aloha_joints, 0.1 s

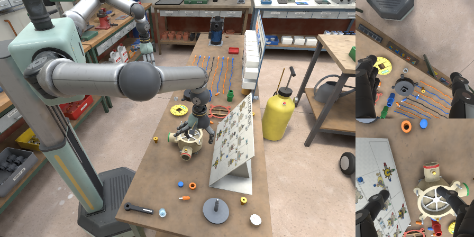R joints 105 44 -125 93 -65 10 -6, 554 -312 186, -1 1 -100, -81 59 1, 86, tips 0 -57 145, 23 103 129, 0 47 147, -23 103 129. L joints 125 55 -128 121 -73 13 61, 454 303 286, 0 0 -100, 0 100 0, 126, tips 0 76 145, 23 -74 147, 0 -74 147, -23 -74 147. Torso joints 821. Base. Camera 312 -901 857, 19 73 -65, 96 -29 -5
[2.190, 0.954, -2.235, 2.104, -1.280, 0.220, 1.071, 1.00, 0.000, 0.076, 0.145, 0.023, -0.074, 0.147, 0.000, -0.074, 0.147, -0.023, -0.074, 0.147, 1.838, 0.771, -2.187, 1.623, -1.127, 0.178, -0.109, 0.68, 0.000, -0.057, 0.145, 0.023, 0.103, 0.129, 0.000, 0.047, 0.147, -0.023, 0.103, 0.129, 0.821, 0.000, 0.000, 0.000]

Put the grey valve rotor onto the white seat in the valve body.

[2.190, 0.953, -2.235, 2.104, -1.280, 0.219, 1.071, 1.00, 0.000, 0.076, 0.145, 0.023, -0.074, 0.147, 0.000, -0.074, 0.147, -0.023, -0.074, 0.147, 1.857, 0.829, -2.203, 1.593, -1.149, 0.187, -0.163, 0.54, 0.000, -0.048, 0.145, 0.023, 0.103, 0.129, 0.000, 0.035, 0.147, -0.023, 0.102, 0.129, 0.821, 0.000, 0.000, 0.000]
